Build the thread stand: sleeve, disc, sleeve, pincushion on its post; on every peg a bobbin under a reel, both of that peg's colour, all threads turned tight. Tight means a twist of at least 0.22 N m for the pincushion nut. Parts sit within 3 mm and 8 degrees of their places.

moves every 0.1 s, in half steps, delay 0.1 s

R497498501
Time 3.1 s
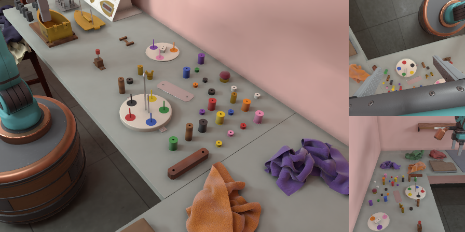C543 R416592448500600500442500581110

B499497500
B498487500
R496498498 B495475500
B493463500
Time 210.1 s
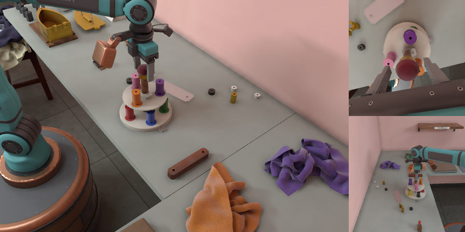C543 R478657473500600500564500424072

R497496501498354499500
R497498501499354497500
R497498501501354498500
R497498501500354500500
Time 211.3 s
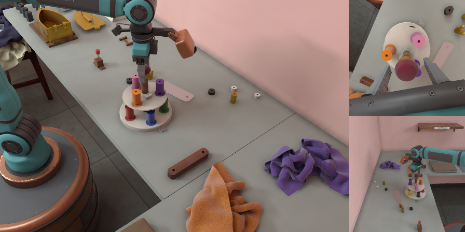C543 R478657472500600500499500600072

R497498501500354500500
R497498501500354500500
R497496501500354500500
R497496501500354500500
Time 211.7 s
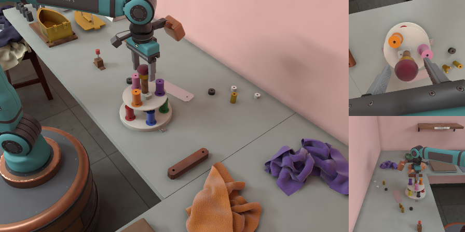C543 R478657473500600500427501568072

R498498499500354500500
R498498499499358502460
R498498499499390502460
R497498501499438502460
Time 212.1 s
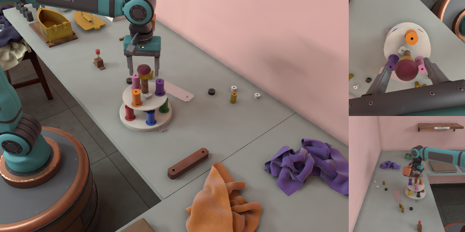C543 R478657472501600500400501494071

R497498501502508501460
R497498501502572501490
R497498501502616501490
R497498501500636500490
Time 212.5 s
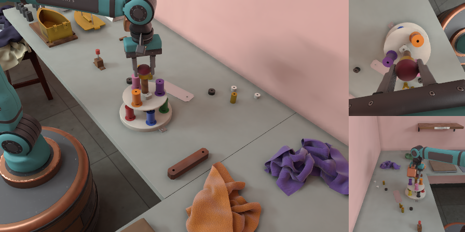C543 R478657472500600500402500482044

R497498501500644500500
R497498501500646500500
R497498501500646500500
R497496501500646500500
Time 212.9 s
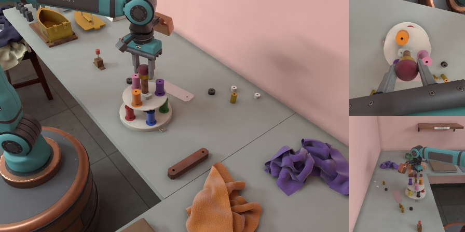C543 R478657472500600500417500556044

R496496500500646500500
R496496500500646500500
R497496501501646498500
R497496501501646498500
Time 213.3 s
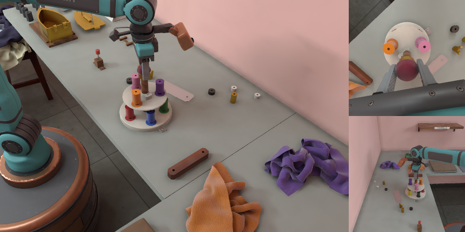C543 R478657472500600500484500599044

R496496503501646498500
R496496503501646498500
R496496503501646498500
R496496503501646498500
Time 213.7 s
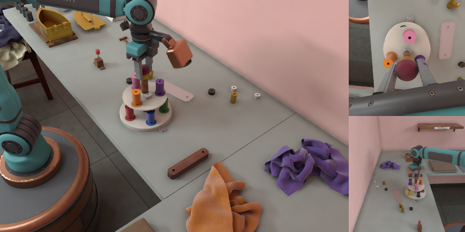C543 R478657472500600500561500579044

R496496503501646498500
R496496503501646498500
R496496503501646498500
R496496503501646498500
